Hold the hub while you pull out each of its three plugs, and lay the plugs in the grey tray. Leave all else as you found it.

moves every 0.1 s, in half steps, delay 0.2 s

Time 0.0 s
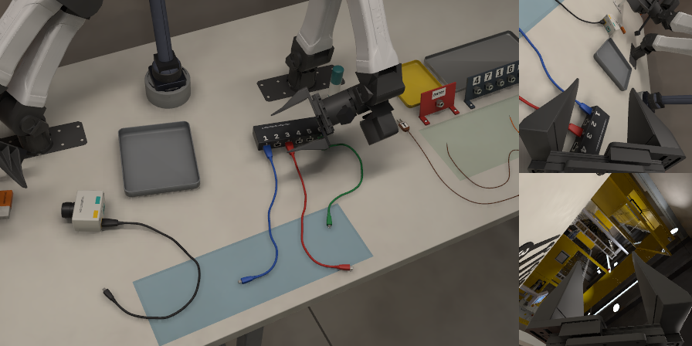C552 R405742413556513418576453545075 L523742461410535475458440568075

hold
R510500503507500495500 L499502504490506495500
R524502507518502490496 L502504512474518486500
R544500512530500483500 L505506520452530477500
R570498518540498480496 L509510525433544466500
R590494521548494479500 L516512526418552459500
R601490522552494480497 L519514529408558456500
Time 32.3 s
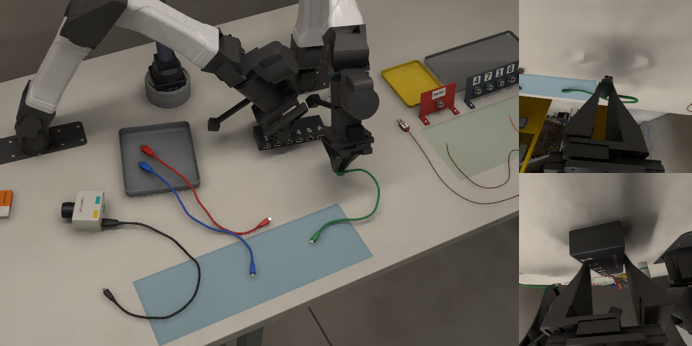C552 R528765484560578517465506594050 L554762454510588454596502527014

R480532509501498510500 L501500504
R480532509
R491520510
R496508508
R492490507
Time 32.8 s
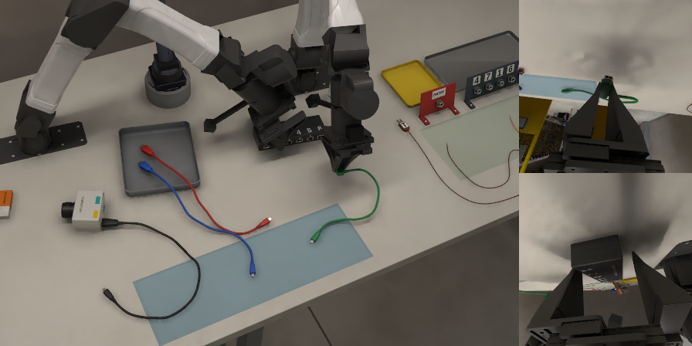C552 R526767484558580517465505594075 L554762454511588455596502527014

R484464503502500506500
R474426499499504504500
R460386489497510503500
R433360479496514499500
R406350467492520496500
R378370460492522501500
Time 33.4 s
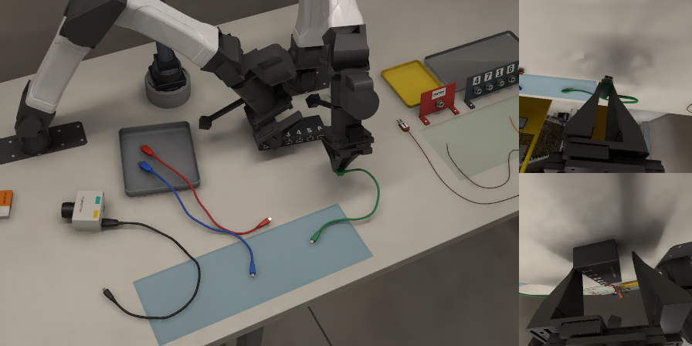C552 R522762483554582516467504594075 L554762454511588455596502527014

R346412454491524510500 L498498505
R319458455491524522500 L479490514506494506500
R311484456492524530500 L454478520511488513500
R311484456491524529500 L423464527513480519500
R315470455492524524500 L390450526514474523500
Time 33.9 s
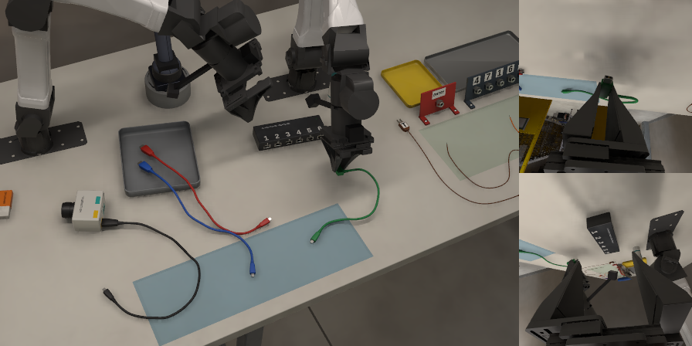C552 R506742478559580508475508596075 L554762455510589455596502527014

R319462455492524520500 L368444521512470523500
R320462457492522520500 L354448524514466521500
R320466457493522522500 L347464530519466519500
R318472460494522525500 L345478535522466515500
R314474459492522526500 L346488537525464512500
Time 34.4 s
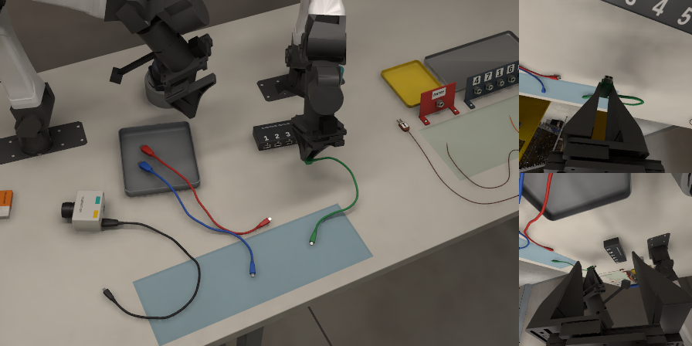C552 R477735472553585499485510598075 L532756458502593463593511534014

R315474461492520526500 L348498537528464507500
R317470462492518524500 L346502537527464503500
R324468462493516522500 L345502535523466500500
R342468467492514520500 L345502535520466497500
R364468469493512515500 L344506534518466496500
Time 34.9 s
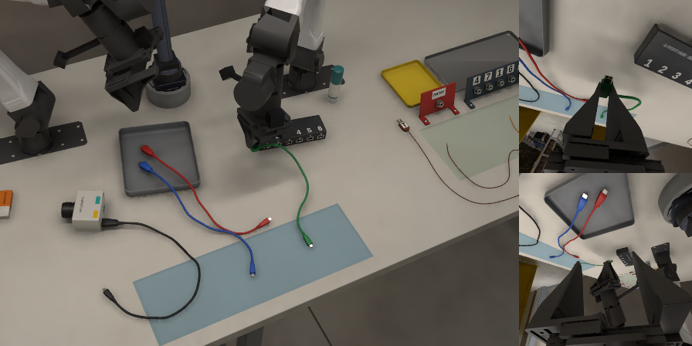C552 R452727467548587492494512599075 L505755464500597475589511544014

R397468477494508508500 L346514531514468493500
R428466481494506502500 L347522528512470492500
R455470486 L354534526509474490500
L368544521
L389552516
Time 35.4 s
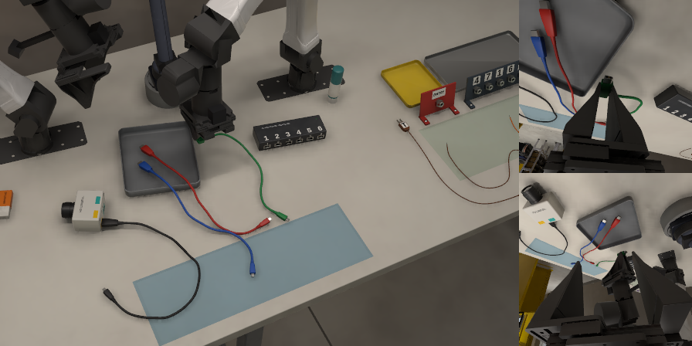C552 R435723463544589487500514599075 L478757470504599484585506553014

L414558509501486496500
L445558507499490496500
L467554503499494496500
L480540498
hold
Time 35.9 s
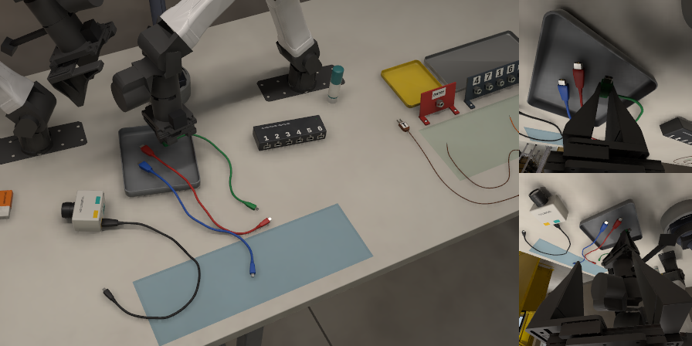C552 R434722463544589487500515599075 L465766474509599487582500557014

hold
hold
hold
hold
hold
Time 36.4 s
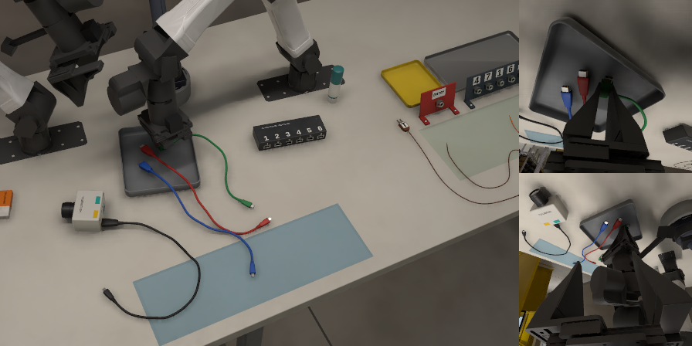C552 R434722463544589487500515599075 L463767473507599486582502558014

hold
hold
hold
hold
hold
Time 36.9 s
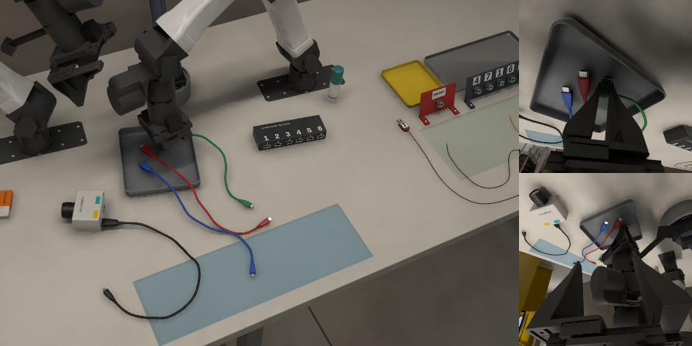C552 R434722463544589487500515599075 L463767473507599486582503558014

hold
hold
L499518503501500496516
hold
hold
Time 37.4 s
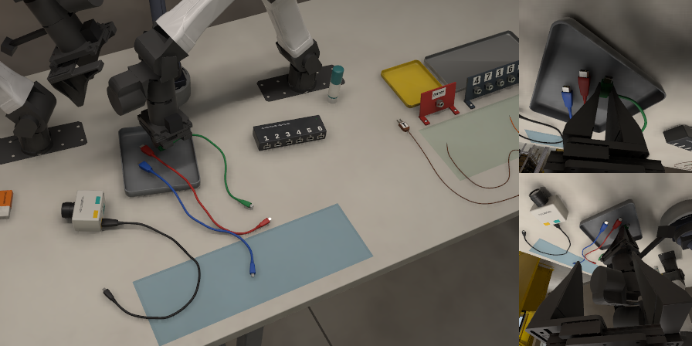C552 R434722463544589487500515599075 L463767473507599486582503558019

hold
L499514503
hold
hold
hold
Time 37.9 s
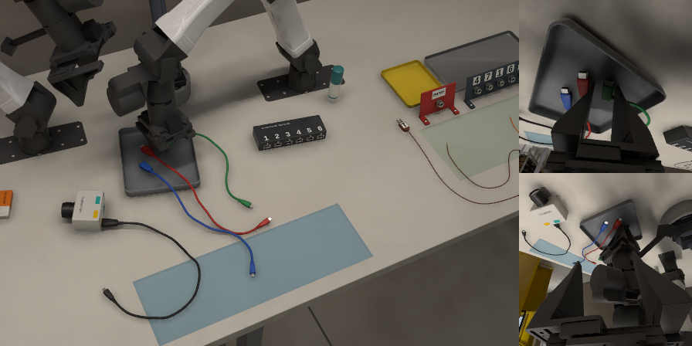C552 R434722463544589487500515599075 L463768473508599486582502558030

hold
hold
hold
hold
L503486503501500497500
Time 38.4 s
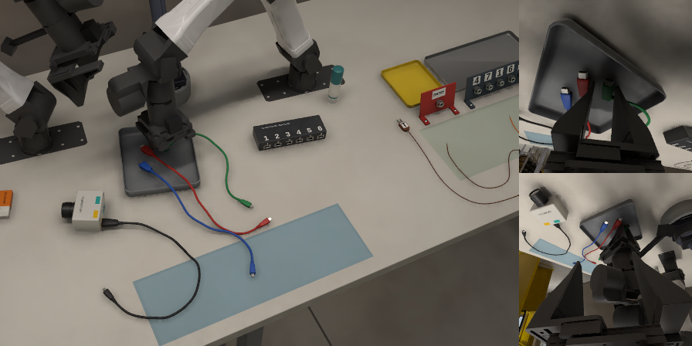C552 R434722463544589487500515599075 L463768473508599486582502558030

L505460502502500499500
L504426499503498509500
L501392496500498523504
L504370486496496542500
L512358479489496555504
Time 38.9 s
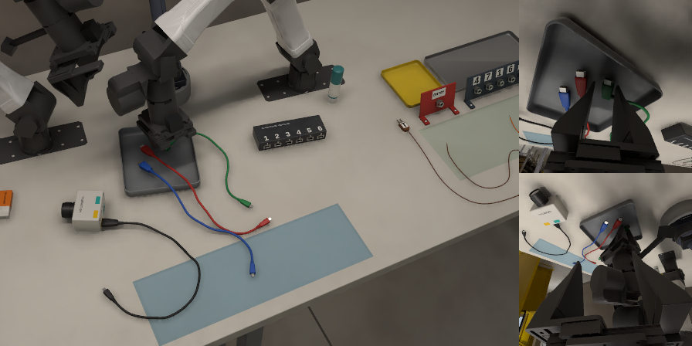C552 R434722463544589487500515599075 L464766473509599487582500558033

L527360474483496561500
L543382477482498557500
L549410483483500548500
L545428484485500541500
L537444485486500532500
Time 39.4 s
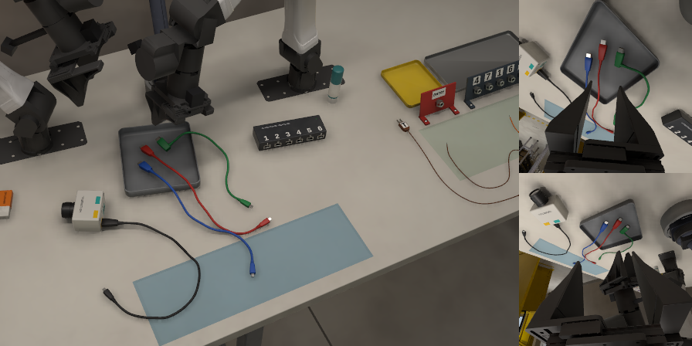C552 R434722463544589487500515599075 L468744469483596480575526561038

L528458488487500524500
L516472492491502516500
hold
hold
hold
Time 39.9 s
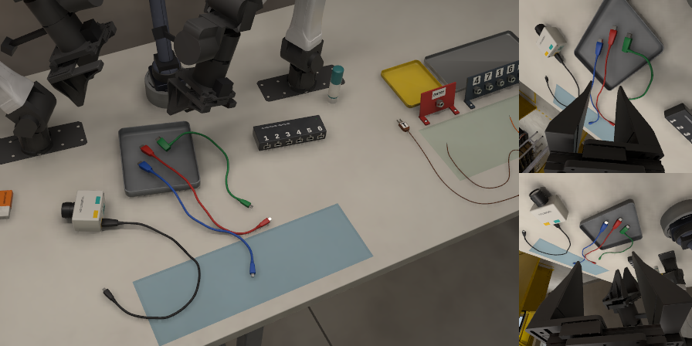C552 R434722463544589487500515599075 L474736467470591473569540561038

hold
L503498501
hold
hold
hold
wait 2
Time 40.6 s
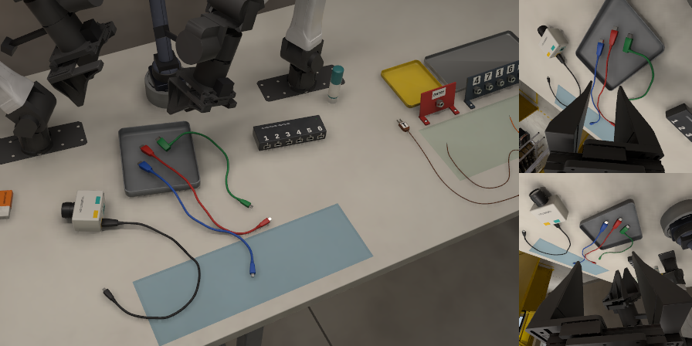C552 R434722463544589487500515599075 L474736467469591473569541560038

hold
hold
hold
hold
hold
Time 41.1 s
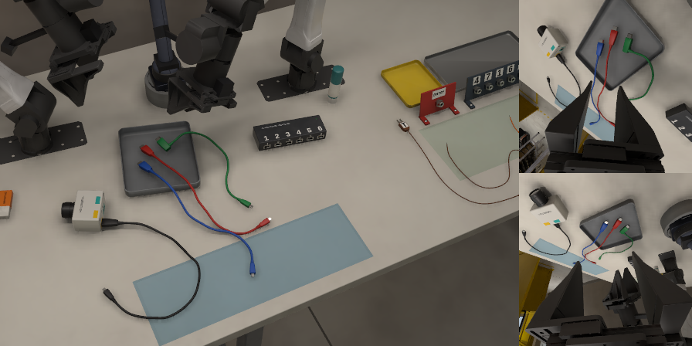C552 R434722463544589487500515599075 L474736467469591473569541560038

hold
hold
hold
hold
hold
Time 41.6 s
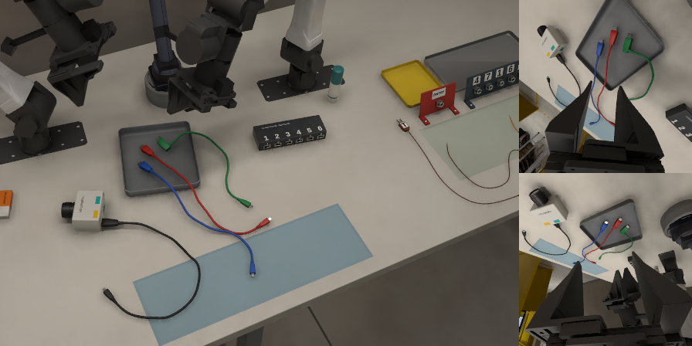C552 R434722463544589487500515599075 L474736467469591473569541560038

done
